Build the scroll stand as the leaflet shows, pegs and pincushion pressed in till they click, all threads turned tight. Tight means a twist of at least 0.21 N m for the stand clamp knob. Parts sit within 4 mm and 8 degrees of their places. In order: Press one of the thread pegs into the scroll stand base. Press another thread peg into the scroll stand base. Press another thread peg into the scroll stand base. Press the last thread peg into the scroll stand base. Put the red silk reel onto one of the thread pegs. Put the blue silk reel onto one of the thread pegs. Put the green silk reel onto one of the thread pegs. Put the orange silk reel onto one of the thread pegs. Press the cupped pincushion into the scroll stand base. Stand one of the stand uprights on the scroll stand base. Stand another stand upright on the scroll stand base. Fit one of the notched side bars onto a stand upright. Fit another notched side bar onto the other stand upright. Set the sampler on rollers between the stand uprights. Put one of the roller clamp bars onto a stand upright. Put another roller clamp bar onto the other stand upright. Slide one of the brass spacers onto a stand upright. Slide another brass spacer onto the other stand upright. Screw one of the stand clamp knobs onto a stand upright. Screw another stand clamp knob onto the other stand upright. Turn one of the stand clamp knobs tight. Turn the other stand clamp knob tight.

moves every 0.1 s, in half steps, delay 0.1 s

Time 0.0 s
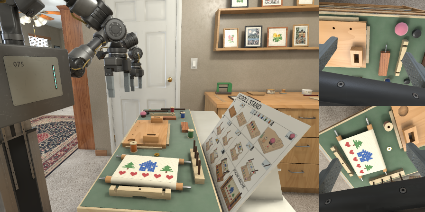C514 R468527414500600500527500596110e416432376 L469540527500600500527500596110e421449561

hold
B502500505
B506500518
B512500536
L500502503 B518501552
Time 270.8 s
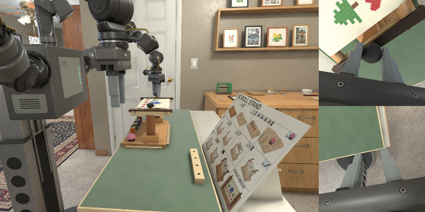C514 R479523357500600500491500400031e432450318 L500547510500600500444500583030e458451550

hold
hold
L500504500500500500512
hold
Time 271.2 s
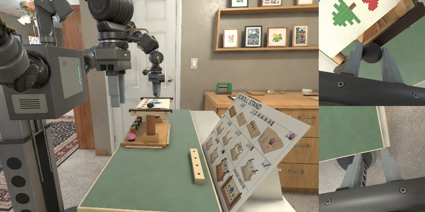C514 R479523357500600500491500400031e432450317 L500547511500600500446500584030e458451550

hold
hold
L500500500
hold
hold
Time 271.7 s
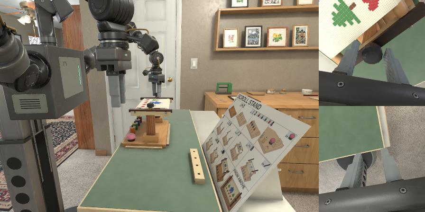C514 R479523357500600500491500400031e432450318 L500547511500600500446500584042e458451550

hold
R503502513500494500515
R504504527500488500500
R507508550500478500500
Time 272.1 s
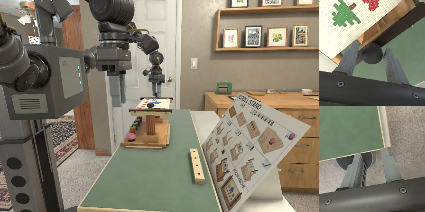C514 R480523359500600500494500400031e432449318 L500547510500600500446500584042e459451550

R512510570500470500500
R515512582500464500500
R515512588500462500500e548478555
R515514588500460500500e547478560
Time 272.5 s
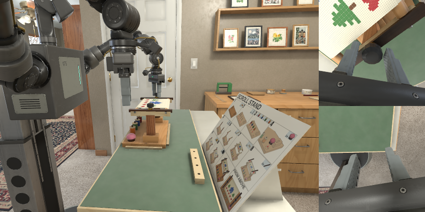C514 R482526373500600499516499401046e440446325 L500547511500600500446500584042e459451550

R514514587503460500500e546482564
R514512590503460500500e546488564
R515512588503460500500
R515512588500460500500
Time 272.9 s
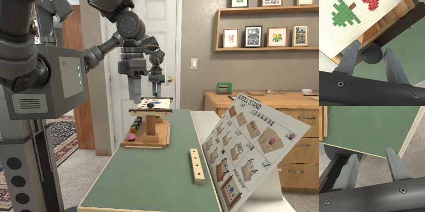C514 R485528392500600500543500410046e450442339 L500547511500600500446500584042e459451550

R515514588500462500500
R515514588501462498500
R515512588503460500500e534496575
R514512587500460500500
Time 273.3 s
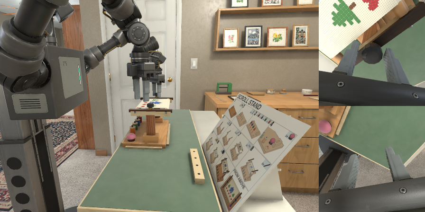C514 R489531410500600500566500425046e460442354 L500547511500600500446500584042e459451550

R514512587500460500500
R514514587501462498500
R515512582503464500500
R512512573500468500500
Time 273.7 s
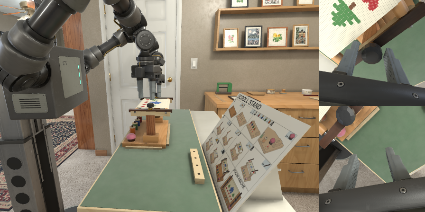C514 R492534428500600500585500447046e466442371 L500547511500600500446500584042e459451550

R510510563500470500500
R509508552501476498500
R507506542503482500500
R504502527501488498500
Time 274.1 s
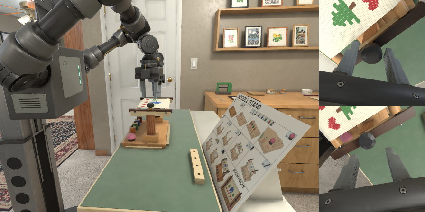C514 R494536440500600500594500465046e469444385 L500547511500600500446500584042e459451550

R501502514500492500500
R502500507
hold
hold
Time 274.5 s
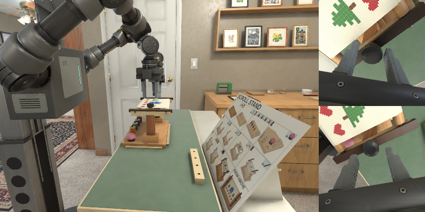C514 R494536444500600500595500469046e470444389 L500547511500600500446500584042e459451550

hold
R498500499
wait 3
R498512499e500502503 L500500500500484500500
R497526500 L500500500500464500500
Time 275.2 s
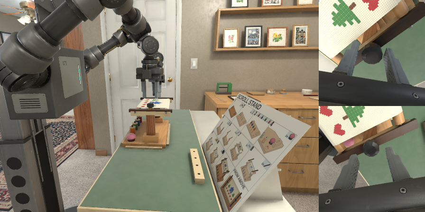C514 R494537443500600500595500469046e470444388 L500547511500600500446500584042e459451550

R497538500 L500500500500434500500
R500544500 L500498500500410500500
R500538500 L500498500500398500500
R499526502500498500500 L500500500500394500500e504510508
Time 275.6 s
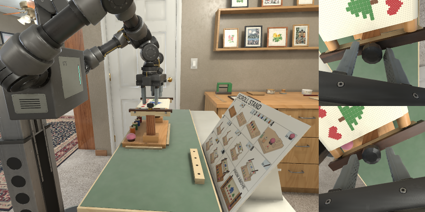C514 R494545443500600500595500469046e472448389 L500547511500600500411500546042e459453552

R497512500501484498500 L499500502500392500500
R498504499501464498500 L498498499500392500500
R498498499500436500500 L498500499500392500500
R500498500500412500500 L500500500501392498500
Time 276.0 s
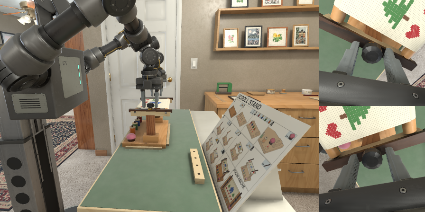C514 R494547443500600501599500486046e473449389 L500547510499600500404499471042e460456554

R502500501500398500500e483480514 L502500501501392498500e503510505
R500500500500394500500 L500500500500392500500
R498498499500392500500 L498498499500392500500
R498498499500392500500 L498498499500392500500e503508505
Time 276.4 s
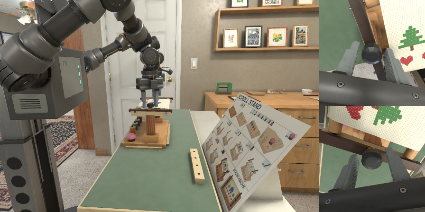C514 R494547443500600500583500556046e470446392 L500547511500600500452500412042e461459555

R500500500500394500500 L500500500500392500500e498494499
R500500500500400500500 L500500500500390500500
R498500499500422500500 L500498500500392500500
R500500500500448500500 L500498500500392500500e498498499
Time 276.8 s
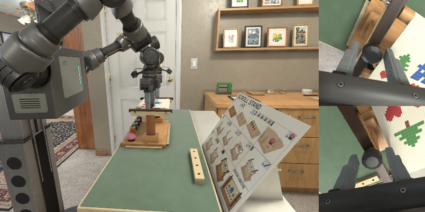C514 R494547444500600500525500597046e468443394 L500547510500600500528500404042e462460556

R500500500500474500500 L500500500500392500500e497490495
L498498499500392500500
L498498499500392500500e502504501
L500500500500392500500e498494496
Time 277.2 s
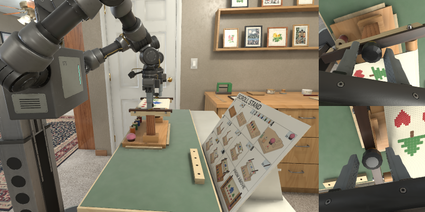C514 R494547443500600500508500600046e467442395 L500547510500600499587500451042e461460556

L500500500500394500500
L500500500500392500500
L500500500500392500500e500496497
L500500500500392500500
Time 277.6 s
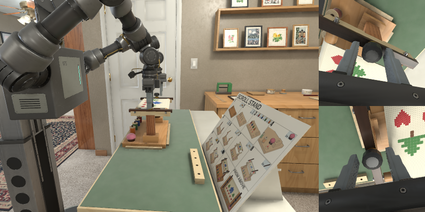C514 R494547443500600500508500600046e467442395 L500547511500600500596500526042e462461556

L500498500500392500500e500498497
L500498500500392500500
L499498502500394500500e498492496
L500500500500400500500
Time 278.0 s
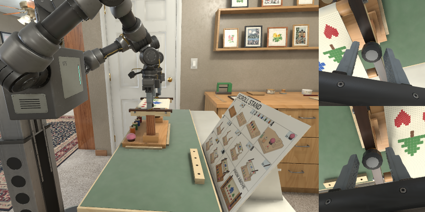C514 R494547443500600500508500600046e467442395 L500547511500600500550500586042e462460556

L498500499500422500500
L498500499500446500500e502506501
L500500500500474500500
L500500500500490500500
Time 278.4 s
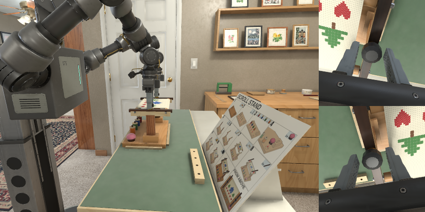C514 R494547443500600500508500600046e467442395 L500547511500600500503500600042e462460556

hold
R500500500500500500460 L500500500500500500460
R500500500500500500460 L500500500500502500460
R500500500500500500460 L500500500500502500463
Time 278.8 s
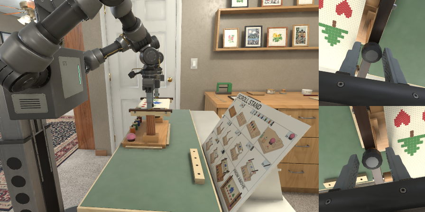C514 R494547443500600500508500600042e467442395 L500547511500600500501500600031e462460556

R500500500500500500465
hold
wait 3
R500500500500516500500 L500500500500516500500
R500500500500536500500 L500500500500536500500
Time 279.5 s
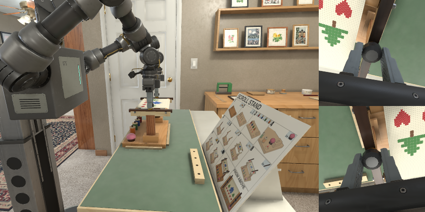C514 R494547444500600500509500600031e467442395 L500547511500600500502500600030e462460556

R500500500500566500500 L498500499500566500500e495488496
R500500500500590500500 L498500499500590500500
R500500500500604500500e511512491 L500500500499604502500
R500500500500608500500 L500500500499610502500
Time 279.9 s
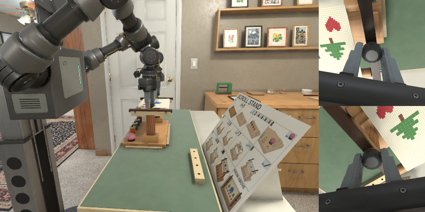C514 R494547444500600500557500582031e469444394 L500547511500600500552500586030e461458555

R500500500500608500500 L500500500500608500500e495482488
R498500499500610500500 L498500499500608500500
R498500499500610500500 L498500499500610500500
R500500500500610500500 L500500500500610500500
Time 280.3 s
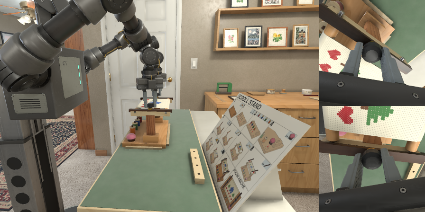C514 R494547444500600501598500518031e472447391 L500547511500600500597500525030e460455554

R500500500500610500500 L500500500500610500500
R500500500500610500500e509514495 L500500500502610501500e500498497
R500500500500610500500 L500500500502610501500
R500500500500610500500 L499500502500610500500
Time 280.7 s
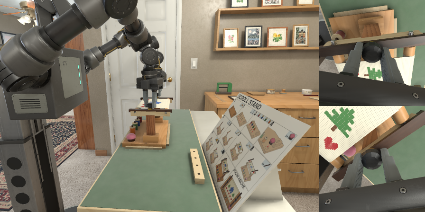C514 R494547444501600500582500443031e474451389 L500547511500600500586500448030e459454553

R498500499500610500500 L499500502500610500500e500500500
R498500499500608500500 L499500502500610500500
R500500500500610500500e508514496 L500500500500610500500e503502500
R500500500500610500500 L500500500500610500500e503504500
